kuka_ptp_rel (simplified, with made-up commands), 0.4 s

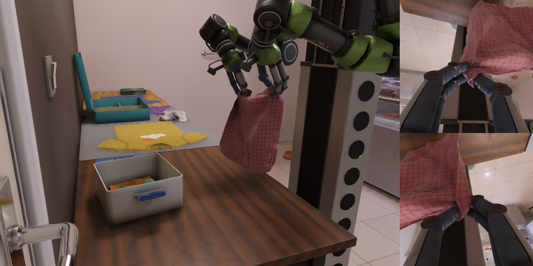R joints -15 -30 139 46 -109 134, 172 -105 278, -41 0 -91, -9 -100 4, 0, tips 0 -5 145, 12 2 147, -12 2 146. L joints -12 -29 142 52 -109 142, 169 89 314, -45 -10 -89, 17 -98 3, 0, tips 0 6 145, 12 -2 146, -12 -3 147. Torso joints 793. Base. Camera 627 792 425, -31 -91 -28, -95 32 1

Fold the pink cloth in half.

R: PTP_REL {A1 -5.44, A2 -10.96, A3 -0.09, A4 0.92, A5 7.53, A6 -3.53}
L: PTP_REL {A1 -12.84, A2 -11.09, A3 -2.13, A4 -2.94, A5 13.90, A6 -1.54}
